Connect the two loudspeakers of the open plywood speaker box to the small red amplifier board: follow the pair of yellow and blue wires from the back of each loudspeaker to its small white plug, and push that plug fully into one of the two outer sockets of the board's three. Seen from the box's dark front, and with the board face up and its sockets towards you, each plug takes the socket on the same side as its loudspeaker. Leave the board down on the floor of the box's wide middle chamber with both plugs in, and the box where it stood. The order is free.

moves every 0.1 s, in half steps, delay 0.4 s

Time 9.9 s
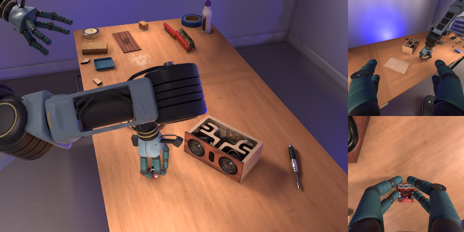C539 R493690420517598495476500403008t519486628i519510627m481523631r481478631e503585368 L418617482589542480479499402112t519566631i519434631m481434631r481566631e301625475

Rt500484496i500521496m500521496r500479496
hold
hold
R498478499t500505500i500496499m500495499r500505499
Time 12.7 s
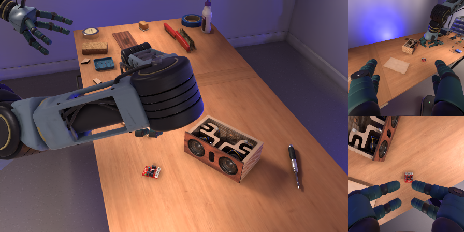C539 R493657423517598496476500403017t519484608i519517608m481517608r481484608e500576356 L418617482589542480479499402112t519566631i519434631m481434631r481566631e301625475

R621472464508492495500e497556440
R619482461508486498500e497570444
R609496461506480501500e499580457
R594512474505472503500e503592476
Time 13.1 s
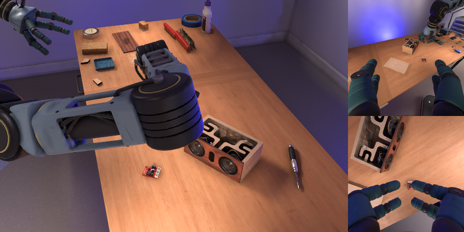C539 R504653422519598500476505403018t519483609i519517609m481517609r481483608e500580348 L418617482589542480479499402112t519566631i519434631m481434631r481566631e301625475

R575526490503462507500e506600499 Le504504500
R554536512503452507500e508606521
R531538541500442507500e511598547
R513536567500434504500e514586572
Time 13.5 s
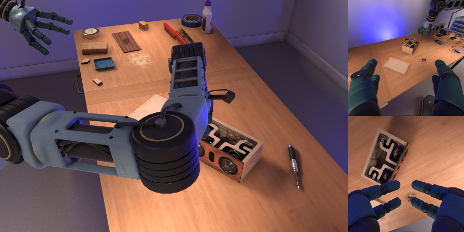C539 R524650417519598506483510402018t519483609i519517609m481517609r481483609e500591338 L418617482589542480479499402112t519566631i519434631m481434631r481566631e301625475

R500524587497428501500e516564592
R490510600498426496500e513546600
R482494604495426492500e510530605
R480480601495430490500e508510601
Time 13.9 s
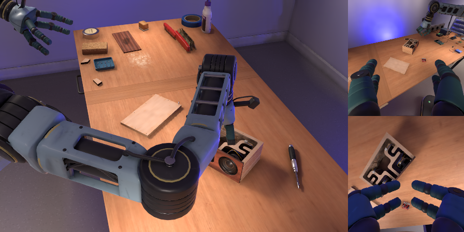C539 R535655417512599512506512401018t519483609i519517609m481517609r481483609e501608339 L419617482589542480479499402112t519566631i519434631m481434631r481566631e302625475

R479470591494438487500e505494590
R483466577495448485500
R485468559494458487500
R489474540496470488500
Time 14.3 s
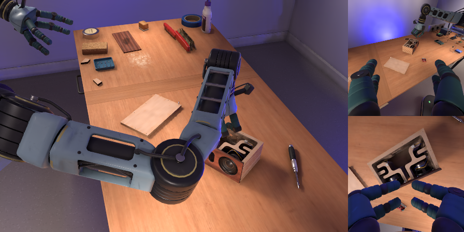C539 R535658432505599514545510411018t519483609i519517609m481517609r481483609e503617355 L419617482589542481479499402112t519566631i519434631m481434631r481566631e302625475

R492482524
R496490510500492496500
hold
hold
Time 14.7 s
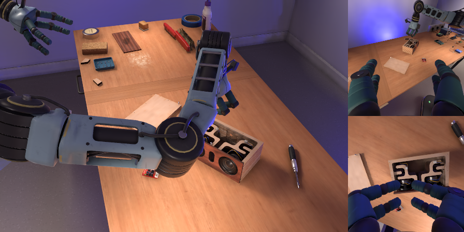C539 R532654446508599512571503430018t519483609i519517609m481517609r481483609e503616368 L418617482589542481479499402112t519566631i519434631m481434631r481566631e302625475

hold
R502506501 L511512486t500495500i500505500m500505500r500495500
R507514504 L527528472t500488500i500512500m500512500r500488500
R515526509 L549550451t500488500i500512500m500512500r500488500
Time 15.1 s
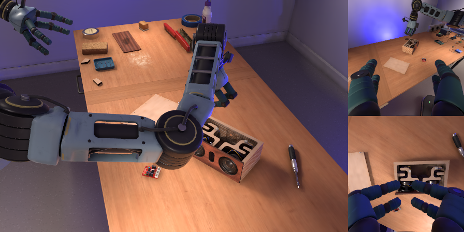C539 R531651449510599512577500436018t519483609i519517609m481517609r481483609e503616372 L418617482589542480479499402112t519566631i519434631m481434631r481566631e302625475

R523534512 L567566433499502497500t500489500i500511500m500511500r500489500
R527540514 L577576421t500489500i500511500m500511500r500489500
R527542517500498500500 L579580417t500489500i500511500m500511500r500489500
R525544516 L580580416501500498500t500489500i500511500m500511500r500489500
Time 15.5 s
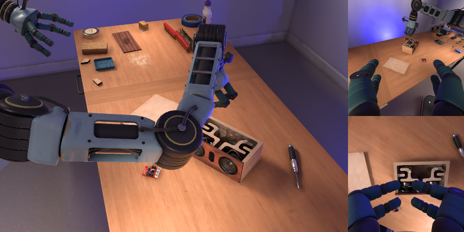C539 R532652450510599512577500436018t519483609i519517609m481517609r481483609e503616372 L420619480589542480479499402105t519560631i519439631m481439631r481561631e303626475

R525542516 L580580416502502497500t500491500i500511500m500511500r500489500
R523542512 L580580416t500496500i500504500m500504500r500496500
R519542512 L580582416t500497500i500504500m500504500r500496500
R512540507 L582582414499500497500t500497499i500504499m500504499r500496499
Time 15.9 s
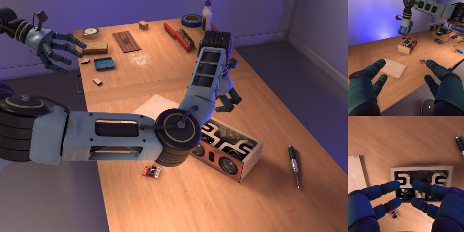C539 R536659452510599512577500436018t519483609i519517609m481517609r481483609e502617375 L432631470589541480478498402077t519545631i519453631m481453631r481547631e311633475

R505538503 L580582416499500497500t500490498i500515498m500515498r500485498
R500532500 L580582416t500496500i500505500m500505500r500495500
R498524499 L580582416t500502500i500498500m500498500r500502500
R497514501 L580582416501500498500t500505501
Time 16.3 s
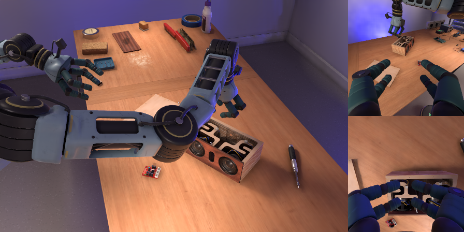C539 R540666455509599512577500436018t519483609i519517609m481517609r481483609e501619380 L446644456589540479477499403061t519538631i519461631m481461631r481539631e323642473

L579582417499502497500
L579582417
R497498498 L578582419
L568570429501500498500
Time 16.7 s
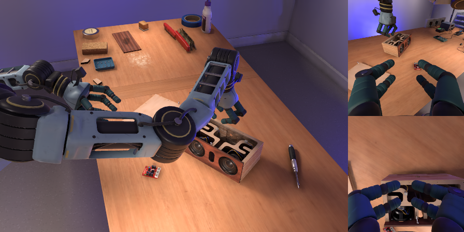C539 R541672455509599512577500436018t519483609i519517609m481517609r481483609e500621381 L460658443589539478477499403048t519532631i519468631m481468631r481532631e336652465

L551554444
L530532467
L512516484
hold
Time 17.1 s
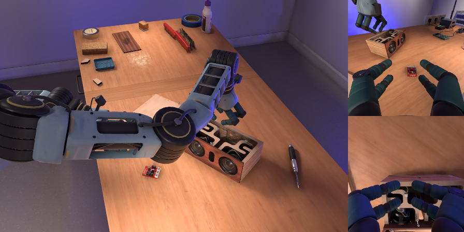C539 R541673455510599512577500436018t519483609i519517609m481517609r481483609e500621381 L474672430590538477476499403055t519536631i519464631m481464631r481536631e349657455

R496498500
hold
hold
hold
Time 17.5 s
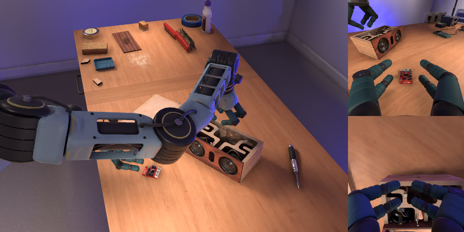C539 R541673455510599512577500436018t519483609i519517609m481517609r481483609e500621381 L481679423590538477476500403056t519536631i519464631m481464631r481536631e356659448

hold
L494498499
R496496500
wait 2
R497498498
hold
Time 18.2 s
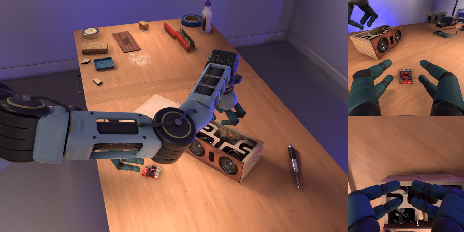C539 R541673455510599512577500436018t519483609i519517609m481517609r481483609e500621381 L481679423590538478476500403056t519536631i519464631m481464631r481536631e356659448

hold
R497502498t500505500i500495500m500495500r500505500 L508508495501502498500t500497500i500504500m500504500r500496500
R497508498500502500500 L519520493t500490498i500514498m500514498r500486498
R497516498t500505500i500495500m500495500r500505500 L532534490501504498500t500496500i500506500m500506500r500494500
R499522497500504500500t500501499i500498499m500498499r500502499 L540542489t500501500i500499500m500499500r500501500
R499522497t500500501i500500501m500499500r500501500 L536538492t500504501i500495501m500495501
